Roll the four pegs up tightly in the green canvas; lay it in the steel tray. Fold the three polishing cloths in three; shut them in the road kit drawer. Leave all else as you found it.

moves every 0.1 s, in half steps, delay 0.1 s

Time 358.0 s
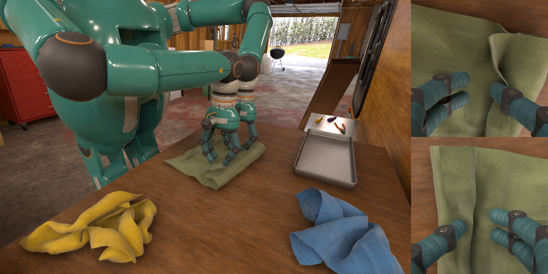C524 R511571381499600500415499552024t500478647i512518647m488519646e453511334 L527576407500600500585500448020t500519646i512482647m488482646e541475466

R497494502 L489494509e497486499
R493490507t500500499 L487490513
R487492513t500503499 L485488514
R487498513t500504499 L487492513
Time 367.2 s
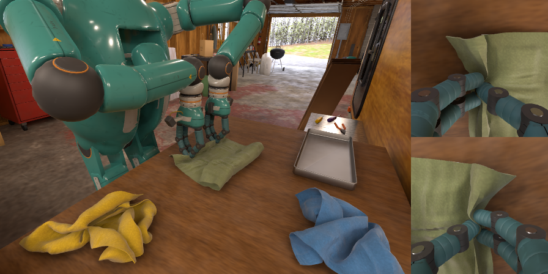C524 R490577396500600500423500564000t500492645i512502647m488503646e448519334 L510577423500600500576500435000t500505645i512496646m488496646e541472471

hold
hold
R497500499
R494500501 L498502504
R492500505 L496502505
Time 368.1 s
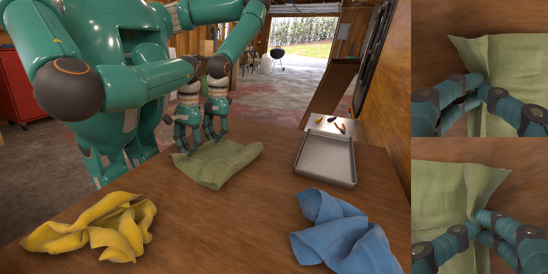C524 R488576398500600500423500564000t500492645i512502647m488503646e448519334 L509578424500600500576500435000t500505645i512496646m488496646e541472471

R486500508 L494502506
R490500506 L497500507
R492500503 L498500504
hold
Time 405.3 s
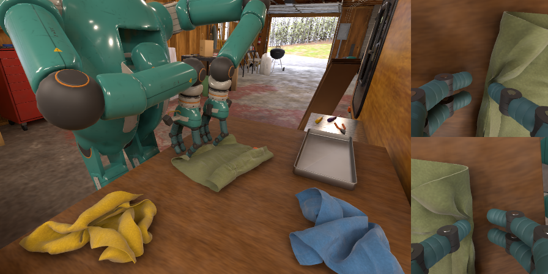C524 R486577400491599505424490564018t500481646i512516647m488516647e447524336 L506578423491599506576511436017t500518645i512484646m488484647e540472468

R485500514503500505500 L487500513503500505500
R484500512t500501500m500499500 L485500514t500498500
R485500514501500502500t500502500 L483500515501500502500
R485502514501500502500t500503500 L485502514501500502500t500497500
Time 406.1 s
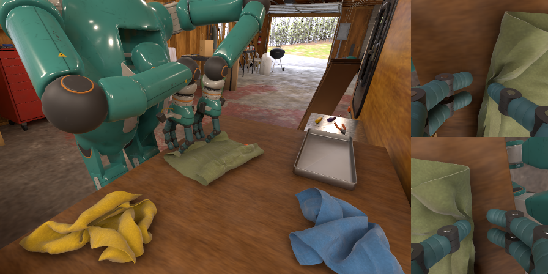C524 R479577406488599507424486564018t500482645i512516647m488516647e447526338 L500578428488599508576514436018t500518646i512484646m488484647e541472469

R491480508498500497500t500499500 L491482508497500495500e496478498
R494476506497500495500 L492476505497500495500
R496484505 L495484503
R498494501
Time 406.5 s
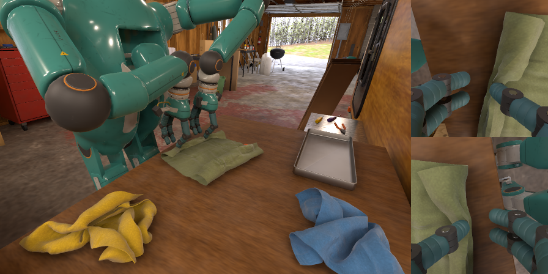C524 R478573407491599506424490564020t500481645i512518647m488518647e449525338 L498574430491599506576511436020t500519646i512482646m488482647e540468469

hold
hold
hold
R514492489498500497500t500497500i500503500m500503500 L513492490498500497500t500502500i500497500m500497500
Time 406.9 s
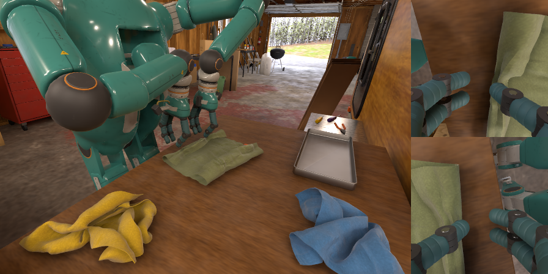C524 R477573407491599505424490564021t500481645i512518647m488518647e449525338 L498574430491599506576511436020t500519646i512482646m488482647e540468469

R527484476496500493500t500490500i500510500m500510500 L525484480496502493500t500510500i500490500m500490500
R537480465495502492500 L535478469494502490500
R546478460495502492500t500497500i500503500m500503500 L543476464494502490500t500503500i500497500m500497500
R553480456495502492500t500493500i500508500m500508500 L548478461495502492500t500507500i500493500m500493500
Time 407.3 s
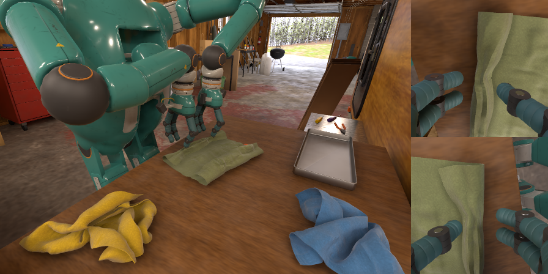C524 R484569402496600502424495565037t500472645i512526647m488526647e449521336 L504570425496600502576504435037t500528646i512474646m488474647e540465470

R551486457496500493500t500485500i500515500m500515500 L550486459496502493500t500514500i500485500m500486500e495488496
R551494457t500482500i500518500m500518500 L551494461t500518500i500481500m500482500e497496492
R551500457499502498500 L553498460i500486500
R553504456t500494500 L555502456
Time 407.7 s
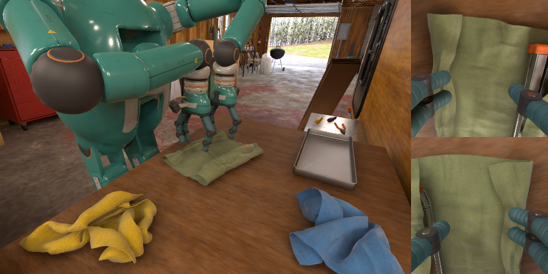C524 R495567392499600500424499565066t500457645i512541647m488541647e449516333 L515568416500600500575500434065t500542646i512459647m488460647e539463469

R556500454 L559500454
R556502454 L560502456
R554504457 L558502457
R550502462 L555502459
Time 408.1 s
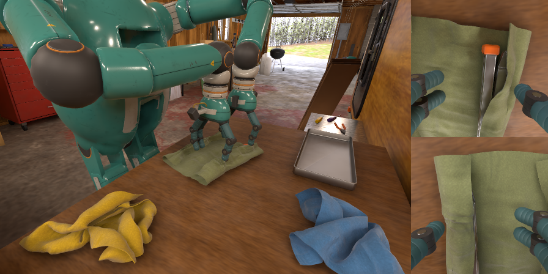C524 R506567383500600500425500566073t500454645i512545647m488544647e451513333 L526568408500600500575500434073t500546646i512455647m488456647e540467467

R543502466 L548502463499502498500
R534502474 L537504472
R525502480 L528502480
L515500491
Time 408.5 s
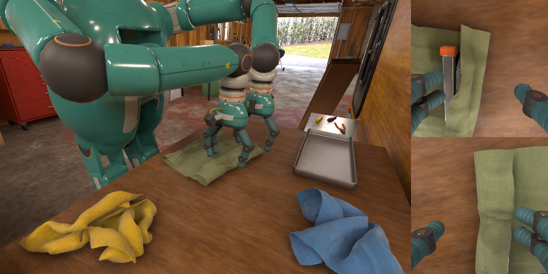C524 R516567375500600500425499566073t500454645i512545647m488544647e453511334 L537569399500600500575500434073t500546646i512455647m488456647e539472463

R503500498 L505500497
R500500500
hold
Rt500505500i500496500m500496500 L498500501t500498500i500503500m500502500
R493502504i500495500m500495500 L493500504t500495500i500504500m500504500
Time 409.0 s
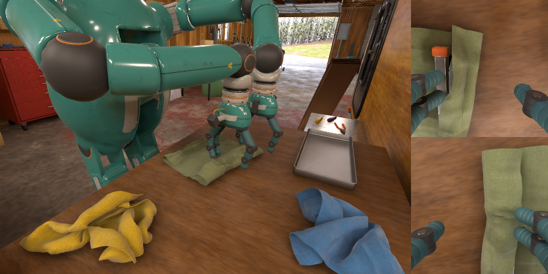C524 R517567374500600500425500566074t500454645i512545647m488544647e454511334 L539569398500600500575500434073t500546646i512455647m488456647e539473463

R487502510t500505500 L489502509501500502500t500498500i500502500m500502500
R484502512501502502500t500503500 L484504512t500493500i500505500m500506500
R482504513t500511499i500492499m500492499 L481504514501500502500t500501500i500499500m500499500
R484506512501500502500t500504500i500497500m500497500 L483504511501500502500i500499500m500499500
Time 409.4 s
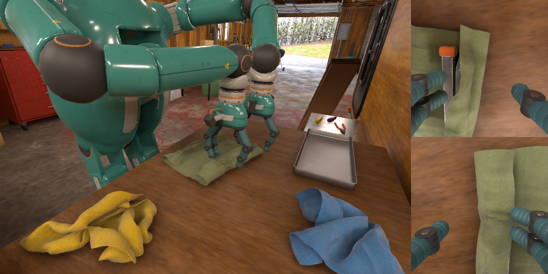C524 R515568376500600500425500566064t500459645i512540647m488540647e453512334 L537569400500600500575501434068t500543646i512458647m488458647e539472464

R486508508502500503500t500509499i500492499m500492499 L486508508502502503500t500501500i500501500m500499500
R493512504503500505500t500497500i500501500m500501500 L493514504i500501500m500501500
R499516503503500505500i500501500m500501500 L498516501502500503500
R501522502503500505500 L500522500503500505500
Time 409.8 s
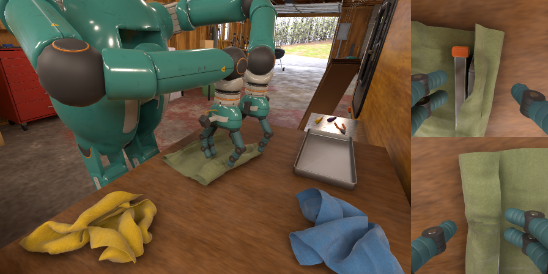C524 R512570378497600502425497567050t500467645i512534646m488534646e452513334 L533571402498600501574502433066t500542646i512459647m488459647e540473464

R502526499503500505500 L502526499503500505500
R501526497503500505500 L502526499503500505500
R500520500502500503500t500504500i500496500m500496500 L500520500503500505500t500496500i500504500m500504500
R500512500502500503500t500508500i500493500m500493500 L498512501t500488500i500512500m500512500
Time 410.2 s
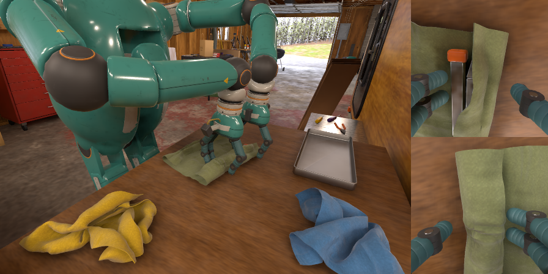C524 R512574378494600504426493566056t500463645i512536646m488536646e453516335 L534575402495600504574506433066t500542646i512459647m488459647e540478462

Rt500508499i500494499m500494499 L500504500t500488500i500512500m500512500
R498502501t500502500i500498500m500498500 L498500501500500500500t500489500i500511500m500511500
Rt500504500i500496500m500496500 L498502504501500502500t500493498i500505499m500506499e499496498
R497500502t500503501 L498502504t500493498i500505499m500506499e497494499
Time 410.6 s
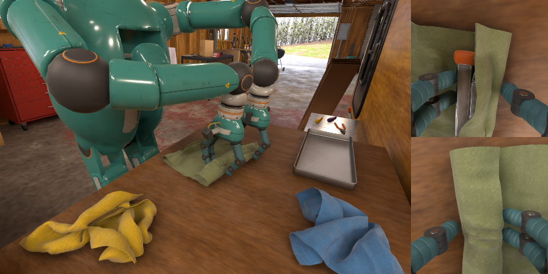C524 R512577378492600505426490566044t500470645i512531646m488530646e453516336 L533578402493600505574509433042t500530646i512470647m488470647e539479462

R498500504t500504501i500501501m500501501 L497500502t500494499i500505499m500505499
R497500502501500502500t500505499i500496499m500496499 L493500504
R495502503t500506498i500494499m500494499 L494502506501500502500t500497499i500504499m500505499
R497500502t500506498i500493499m500493499 L496500505t500504501i500499501m500499501
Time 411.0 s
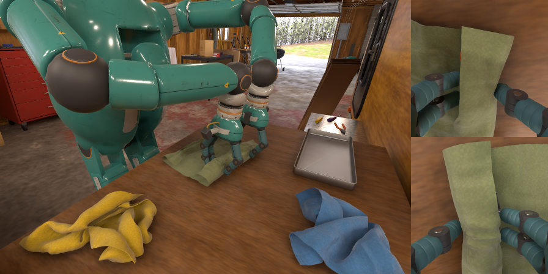C524 R511577379492600505426490566039t500473645i512529647m488529647e452516336 L532578403492600505574509433031t500523644i512475646m488475646e539478462

R499500503t500499501i500500501m500500501 L496500505i500499501m500499501
R499498503499500498500t500503500i500498500m500498500 L498500504499500498500
R497498502496500493500t500497502i500500501m500500501 L498498501496500493500t500502501
R497496502491500485500t500498501 L497496502491500485500
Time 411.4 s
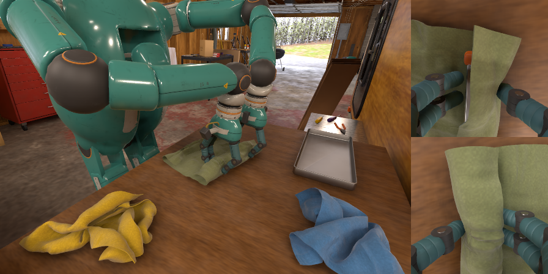C524 R511577379491599505426490566030t500477645i512525646m488524646e452517336 L531578404492600505574510433034t500526645i512476647m488475647e539478463

R495494503485500476500t500497501 L495494503485500476500t500499500
R495492503484500475500 L495492503485500476500
R497494502487500480500 L497494502488500481500
R499498503494500490500 L498498501493500488500
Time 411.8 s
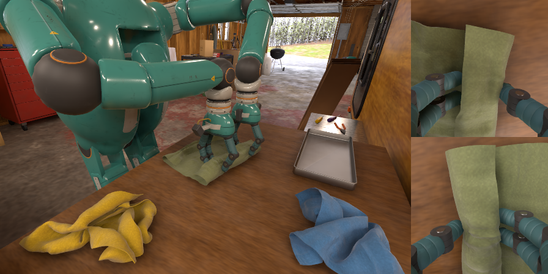C524 R510575380507600496426508567032t500475646i512524647m488524647e449516333 L531577404507600496574493433034t500526646i512476647m488475647e539471463

L500500500
R500500500500500500500
hold
hold
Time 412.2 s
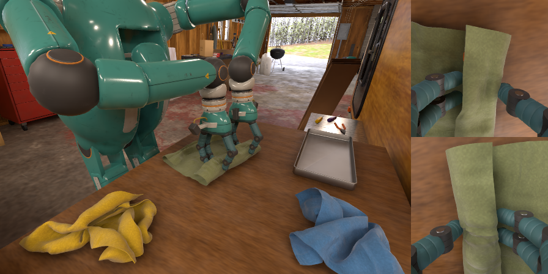C524 R510575380511599493426513566032t500475646i512524647m488524647e449516333 L531576404512599493574486434033t500526646i512476647m488475647e538470463

hold
R500498500496500493500 L498498501496500493500
R497498499492500486500 L498496501492500486500
R496496500488500481500 L497496502488500481500
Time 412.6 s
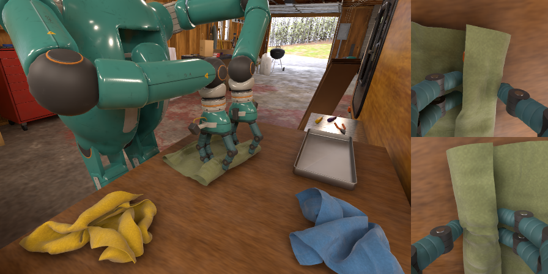C524 R510575380512599492426514566032t500475646i512524647m488524647e448516333 L531576404513599493574486434033t500526646i512476647m488475647e538469463

R495496503487500480500t500501500i500499500m500499500 L495496503487500480500t500497500i500503500m500503500
R496496505487500480500t500505499i500496499m500496499 L493496504487500480500t500494499i500504499m500505499
R496498505488500481500t500502500i500497500m500498500 L495498503488500481500t500498500i500502500m500503500
R493500504489500483500t500506499i500495499m500495499 L494500506491500485500t500494498i500505499m500505499e499506494
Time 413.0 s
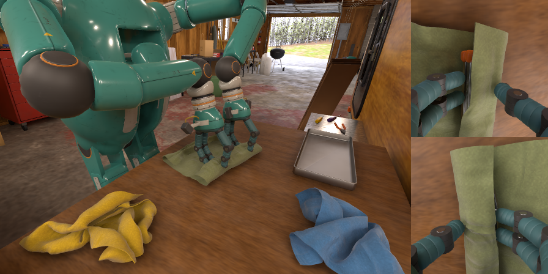C524 R510574380527595483430532564030t500476645i512523647m488523647e447517332 L530575405528594483570468436029t500523645i512478646m488478647e538468462

R493500504491500485500t500510497i500492498m500492498 L494500506491500485500t500497500i500503500m500503500e499506494
R493500504492500486500t500519492i500485495m500485495 L493500504491500485500t500500501i500499500m500501500e501510494
R494500506492500486500t500521491i500482494m500483494 L493500504492500486500t500494499i500504499m500505499e501514494
R494502506493500488500t500512495i500488496m500489496 L494502506493500488500t500499500i500502500m500502500e501514494
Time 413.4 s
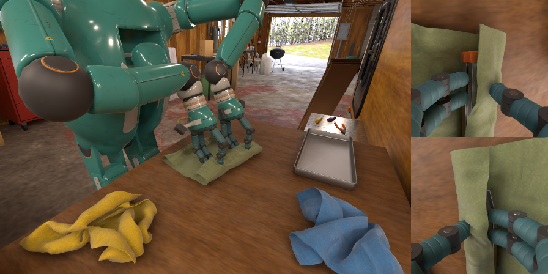C524 R508574381539589476435545561010t500488642i512515645m488514645e446519332 L529575406539589476565455439022t500520645i512481646m488481646e538470461

R494500506493500488500t500502501i500496500m500496500 L493500504493500488500t500495498i500504499m500504499
R493500507494500490500t500498503i500499501m500500502 L492502505494500490500t500500501i500501501m500501501
R491500508496500493500t500495504i500502502m500502502 L491502508496500493500t500496499i500502500m500503499
R489500509i500501501 L489500509499500498500t500489496i500507498m500508497
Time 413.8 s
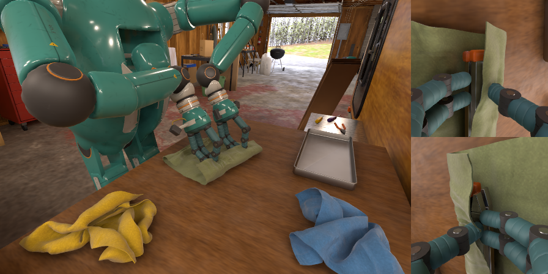C524 R507574382546584471439554558000t500495640i512508644m488508644e445521333 L528575407546584471561446442015t500516644i512483646m488484646e538473460

R489500509502500503500m500500501 L490500511502500503500t500499500i500501500m500501500
R489498509503500505500t500498501i500501501m500501501 L490498511503500505500t500505502i500499501m500497502
R491498508t500498501m500501501 L491498508502500503500
R496500505501500502500t500492502i500506501m500507501 Lm500497501
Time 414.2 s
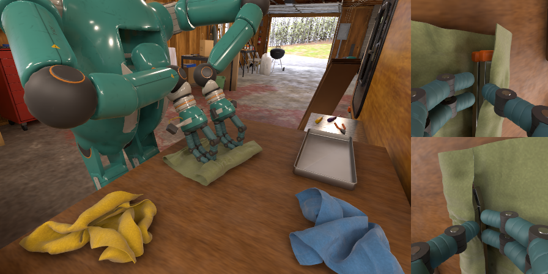C524 R505574384546584472439553559002t500491643i512510645m488509645e446522333 L526575409546584471561447441010t500513644i512486646m488487646e538473461

Ri500506501 L498500501
R500500500m500505501
hold
Rt500498500i500502500m500502500 Lt500501500i500498500m500499500
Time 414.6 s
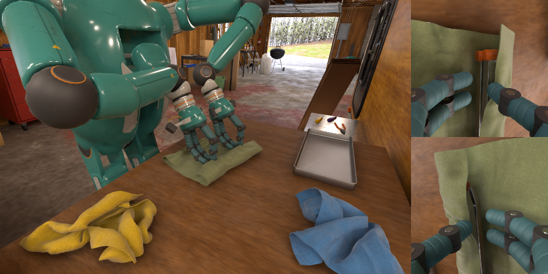C524 R504574385545585472438552559015t500483645i512515646m488515646e446522333 L525575409545585472561447441015t500517645i512485646m488484647e538473461

R500494500504500507500 L499492503504500507500
R498484501511500517500t500498500i500502500m500502500 L499484503511500517500t500502500i500498500m500498500
R498480504515500524500 L499480503515500524500
R498482504517500527500 L496484505517500527500
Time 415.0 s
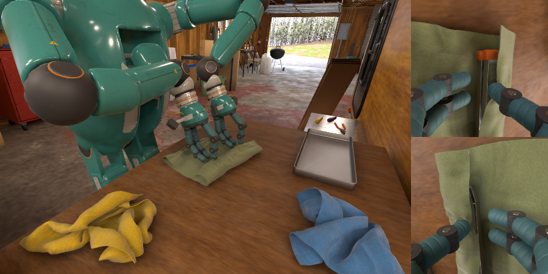C524 R504571385538590477434544561019t500481645i512517646m488517646e446520333 L524572410538589476566456439018t500518645i512483646m488483647e539470463

R497486507518500529500 L497488507518500529500e495462510
R497488507519500531500 L499488506519500531500
R497490507519500531500 L497490507519500531500
R499494506517500527500 L497494507518500529500
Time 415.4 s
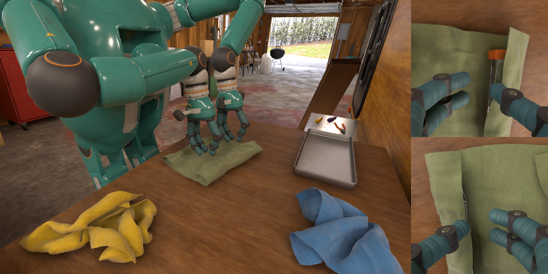C524 R502569387517598490427519566020t500481645i512518646m488518646e448517332 L523570411517598489573480434020t500519645i512482646m488482647e538462466

R499496506515500524500 L499496506515500524500
R498496504512500519500 L499498506512500519500
R498498504506500510500 L498498504507500512500
hold
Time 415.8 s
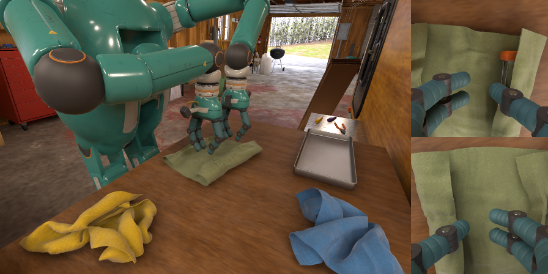C524 R502568388501600500426501567020t500481645i512518646m488518646e450516333 L523569413501600499575499433020t500519645i512482646m488482647e539463468

hold
hold
R490504506501500502500t500498500i500502500m500503500 L489504509501500502500t500502500i500498500m500498500
R477506516502500503500 L479508520
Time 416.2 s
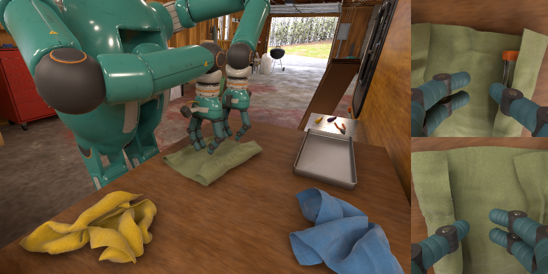C524 R502568388500600500426500567020t500481645i512518646m488518646e450516334 L522569413500600500575500433020t500519645i512482646m488482647e539463468

R465510524502500503500 L470512528502500503500
R461512529503500505500 L467514530503500505500e500498500
R463516528503500505500 L467516530503500505500
R466516526503500505500 L469516526503500505500
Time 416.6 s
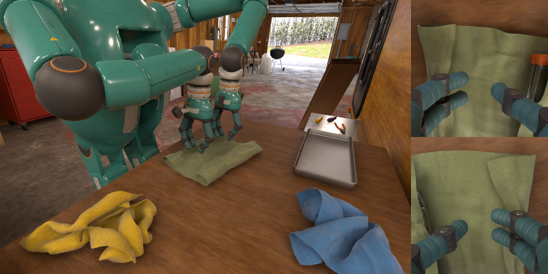C524 R495570393498600502426497567024t500479645i512520646m488520646e449519334 L517571418497600501575503433023t500521645i512481646m488480647e539463469

R474516519503500505500 L478514521503500505500
R484516512503500505500 L485516514503500505500
R494514506 L493516507
R498516501502500503500 L499516503504500502500
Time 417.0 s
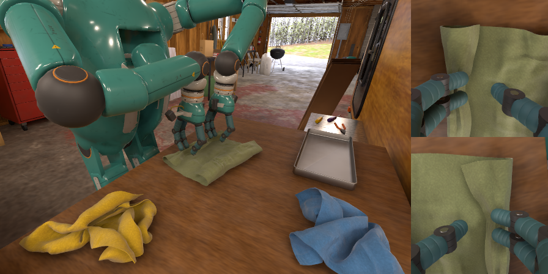C524 R489574397494600504426492567024t500479645i512520646m488520646e448522335 L511575423493600504574507434023t500521645i512481646m488480647e540465469

R500516500 L502516499
R500516500501500502500 L501516497502500503500
R500512500501500502500 L500512500
R502508499501500502500 L500508500
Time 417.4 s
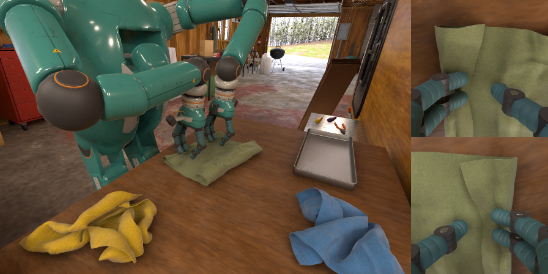C524 R489577397492600505426491567024t500479645i512520646m488520646e447524336 L511578423491599506574510434023t500521645i512481646m488480647e540468468

R502504499 L500506500
hold
hold
R500502500 Lt500501501
Rt500497500i500503500m500503500 L499502503499500498500t500504501i500497500m500497500
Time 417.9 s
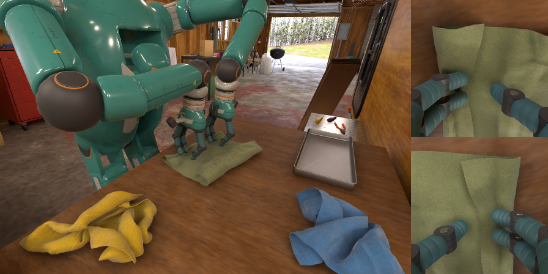C524 R489578397491599506426490567024t500479645i512520646m488520646e447524336 L511579423492600505574510434023t500520645i512481646m488480647e540469468

R497502502t500496500 L498502504t500505501
R495502503499500498500t500493500i500505500m500504500 L496504505499500498500t500507501i500496500m500496500
R495502503t500493501m500503500 L496504505499500498500t500508501i500496500m500497500
R497502502499500498500t500492501i500505500m500504500 L496504505499500498500t500509501i500496500m500496500
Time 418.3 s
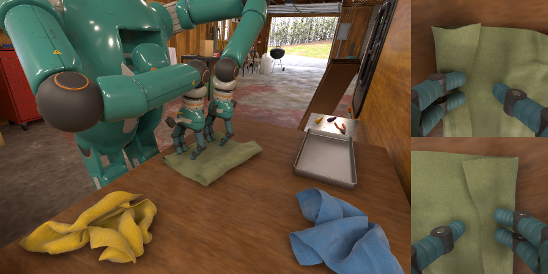C524 R488578398492600505426491567031t500475645i512524646m488524646e447524336 L510579424493600504574508434029t500523645i512477646m488477647e540469468

R497502502499500498500t500492501m500504500 L498504504t500509501i500496500m500496500
R495502503t500491501i500505500m500505500 L498504504t500510501i500496500m500496500
R497502502499500498500t500491501 L498504504499500498500t500511501i500496500m500496500
R497502502t500490501i500505500m500505500 L498504504t500511501i500496500m500496500
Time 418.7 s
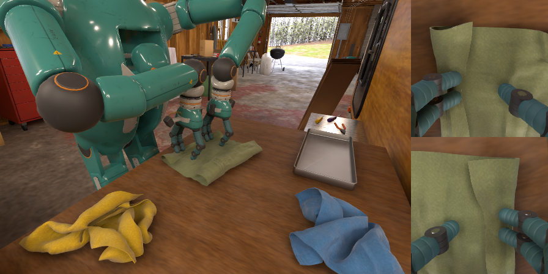C524 R487578399494600504426492567042t500469645i512529646m488529647e447525336 L510579424494600503574506434040t500529645i512473646m488473647e540468468

R497502502t500491500 L498504504t500511500i500495500m500496499
R498504504t500490500i500505500m500505500 L496504505t500511500i500493500m500495500
R496504505500500500500 L496504505t500510500i500491500m500495500
R495504503t500492500i500505500m500505500 L498504504t500510500i500490500m500494500
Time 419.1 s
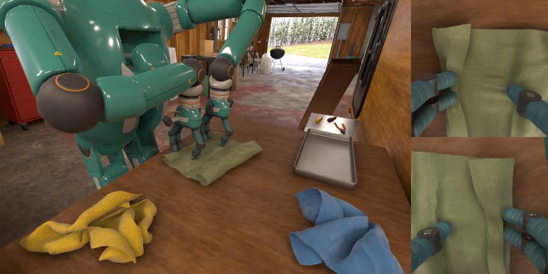C524 R487578400494600504426493567056t500461645i512533646m488533647e447525336 L509579425495600503574506433053t500538645i512468646m488469646e540468468

R497504502500500500500 L498504504500500500500m500493500
R497504502t500493500i500505500m500505500 L496504505t500509500m500494500
R495502503500500500500i500504500m500504500 L496504505502500499500i500499500
R495502503t500493500i500505500m500505500 L498502504t500507500i500498500m500496500
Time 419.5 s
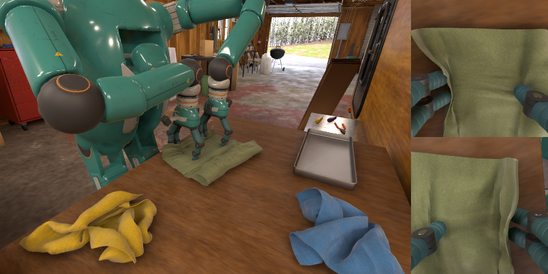C524 R486578400495600503426494567066t500455645i512538646m488538647e447525336 L508579426495600502574505433069t500546645i512460646m488461646e540468468

R497502502i500504500m500504500 L498502504500500500500t500504500
R497502502t500495500i500505500m500505500 L496502505t500504500i500495500m500495500
R495502503500500500500t500497501i500504500m500504500 L496502505t500502501
R495502503t500496501i500505500m500505500 L496502505t500503501i500495500m500495500
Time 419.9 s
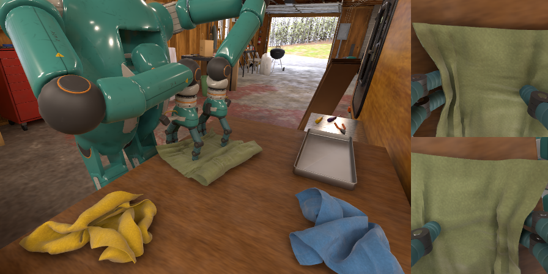C524 R485578401495600503426494567076t500450645i512543646m488543647e447526337 L507579427496600502574504433076t500551645i512458646m488458646e540468468

R495502503 L496502505t500501501
R495504503t500499500 L496504505t500499500
Lt500497500
R498502501t500502500 Lt500495500
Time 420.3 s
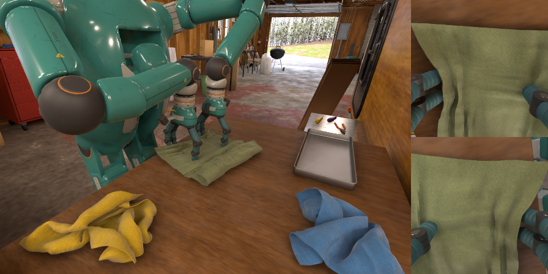C524 R484578402496600503425495566084t500446645i512547647m488547647e447526337 L506579427496600502574504433084t500555645i512453646m488453646e540468468

Rt500503500 Lt500495501
Rt500504500 Lt500494501
Rt500505500 Lt500494501
Rt500505501 Lt500494500
Rt500505501 Lt500494500
Lt500494500
Rt500504500
